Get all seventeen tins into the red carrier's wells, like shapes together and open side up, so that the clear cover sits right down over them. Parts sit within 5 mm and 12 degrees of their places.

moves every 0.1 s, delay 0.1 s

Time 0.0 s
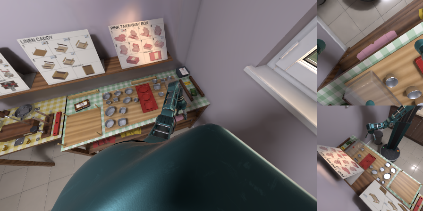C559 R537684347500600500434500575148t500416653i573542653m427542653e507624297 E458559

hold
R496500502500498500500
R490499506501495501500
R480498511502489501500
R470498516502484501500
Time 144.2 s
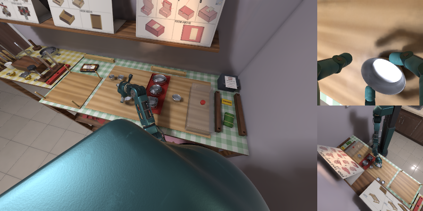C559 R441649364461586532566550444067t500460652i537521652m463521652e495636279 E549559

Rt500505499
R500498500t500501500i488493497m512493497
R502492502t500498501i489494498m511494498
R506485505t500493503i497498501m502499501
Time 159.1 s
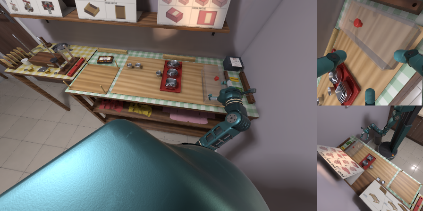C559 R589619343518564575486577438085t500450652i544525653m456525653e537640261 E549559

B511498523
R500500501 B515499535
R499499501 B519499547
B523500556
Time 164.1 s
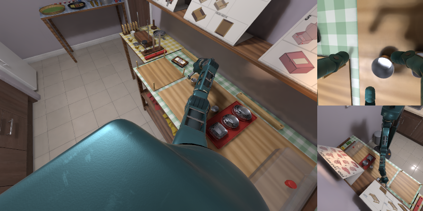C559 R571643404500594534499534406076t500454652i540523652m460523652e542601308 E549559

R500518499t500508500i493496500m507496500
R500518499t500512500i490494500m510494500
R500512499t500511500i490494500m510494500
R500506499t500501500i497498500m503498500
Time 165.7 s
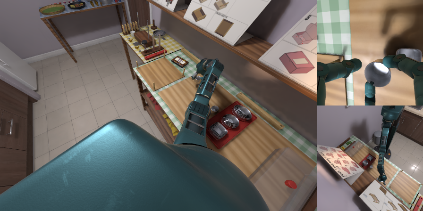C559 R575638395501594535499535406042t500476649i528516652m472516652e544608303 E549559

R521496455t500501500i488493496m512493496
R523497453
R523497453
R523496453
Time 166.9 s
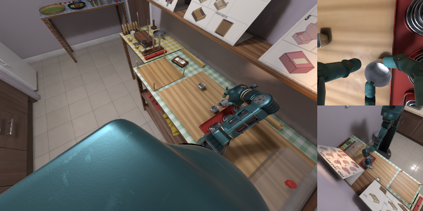C559 R602632335501594535499535406042t500475649i528516652m472516652e557624271 E549559

R518499461
R514500471
R510500481t500499500m511493496
R505500491i489494496
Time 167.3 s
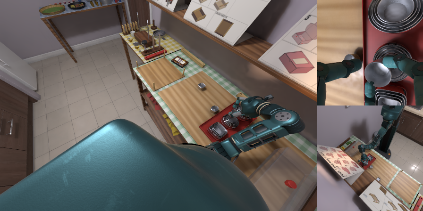C559 R610632318500594535499535406042t500476649i528516652m472516652e562625262 E549559

Rm511494496
R500500500i488493496m512493496
Rt500501500
R500501500
R500507499
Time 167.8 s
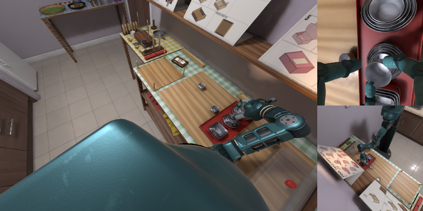C559 R611632316500594534499534406042t500476649i528516652m472516652e562624261 E549559

R500514498
R500517499t500499500
R501516500i489493496m511494496
R502512501
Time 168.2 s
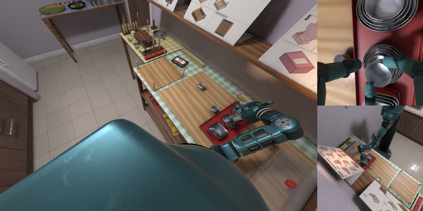C559 R611637315500594534499534406042t500476649i528516652m472516652e560626260 E549559

R502508502i488493496m512493496
R501504502t500501500
hold
hold
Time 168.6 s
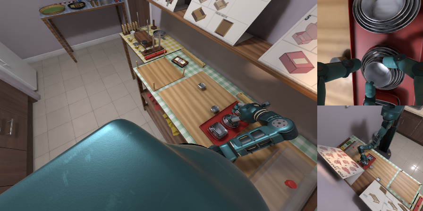C559 R612641316500594534499534406042t500475649i528516652m472516652e559627260 E549559

hold
R500500500t500499500
Ri489494496m511494496
R500499500t500494502i494497498m506497498
Rt500485503i505503500m495503500
Rt500480503i512507501m488507501
R500499500t500484502i513507501m487508501
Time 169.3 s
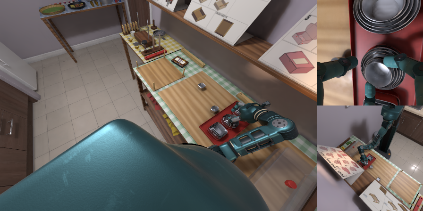C559 R612641316500594534499534406053t500465652i530517652m470517652e559627260 E549559

R500498500t500491500
R500496501i504502500m496502500
R498493505501499500500
R495491511501498500500
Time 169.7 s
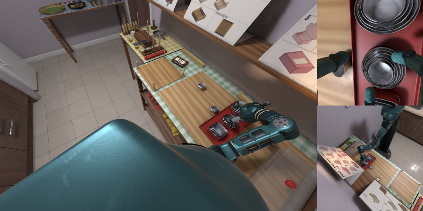C559 R612639316500594535499535406078t500453652i541524653m459524653e560627260 E549559

R491495521502496500500
R487500531503495500500
R483502539504493501500
R481503544505492501500
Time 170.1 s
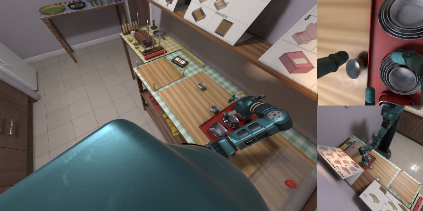C559 R608638327498593538506538408078t500453652i541524653m459524653e559626264 E549559

R481503546505492500500
R480503547505492500500
R480503546506492501500
R481503546506492501500
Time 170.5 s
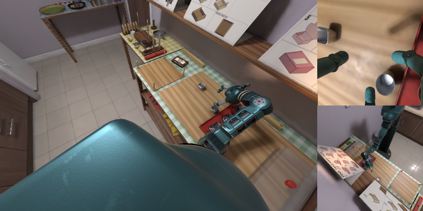C559 R599639348492590543517544412078t500453652i541524653m459524653e558623272 E549559

R481504546505492501500
R481503546505492501500
R480503546505492501500
R480503546505492502500
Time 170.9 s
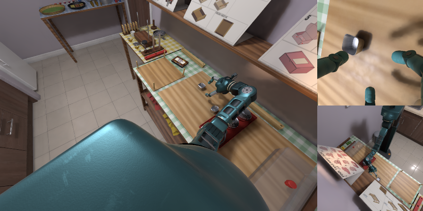C559 R591640368484586548526551418078t500453652i541524653m459524653e557618282 E549559

R482503542505493502500
R486502536504494501500
R490501526503496501500
R494500515502497501500
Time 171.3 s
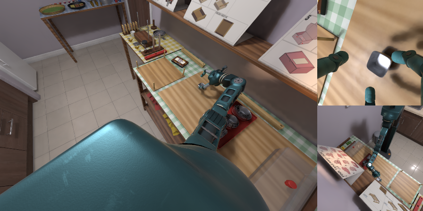C559 R584642386477583551533556424078t500453652i541524653m459524653e558607293 E549559

R497501507
R500500502501500500500
hold
hold
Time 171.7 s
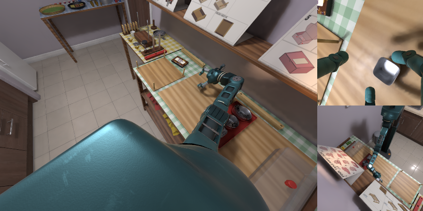C559 R582642389476582552534557426078t500453652i541524653m459524653e559602296 E549559

R500510499t500503500i497499500m503499500
R500519498t500508500i493496500m507496500
R500517498t500512500i489494500m511494500
R500511499t500512500i489494500m511494500
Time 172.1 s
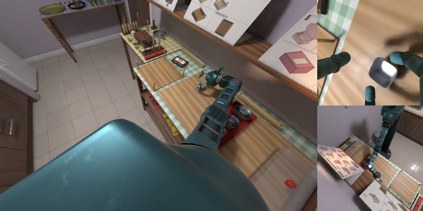C559 R582647388476582552534558426068t500458652i537521653m463521653e559603296 E549559

Rt500502500i496498499m504498499
R500501500t500506499i492495498m508495498
Rt500509497i487493495m513493495
Rt500511497i486492495m514492495
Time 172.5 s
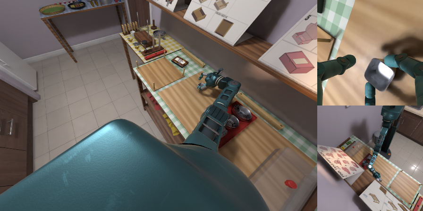C559 R582649388476582552534558426050t500467652i529517652m471517652e559603296 E549559

hold
R500499500
R500495498
R500490494t500499500i489493496m511493496
